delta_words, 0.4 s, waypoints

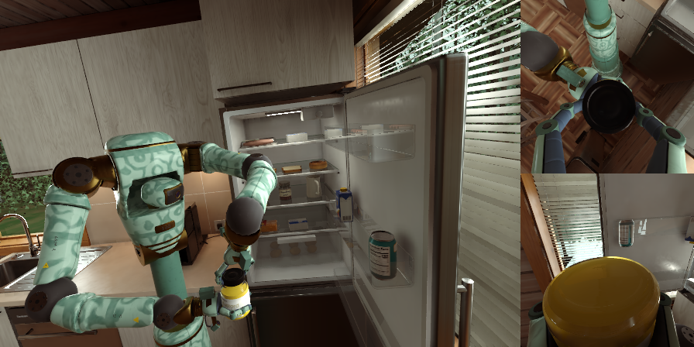R -72 372 466, 100 0 7, -7 0 100, 30, tips 0 -25 94, 0 16 95. L -96 310 461, -29 90 33, 83 7 56, 43, tips 0 28 96, 0 -25 96. Camera 1661, -2 20 98, 99 12 0

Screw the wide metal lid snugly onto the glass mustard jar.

R up 1 tipaway 0 close 15t500525492i500464478 L left 2 down 1 away 1 tipnear 1 cw 49 close 15t500464484i500544470
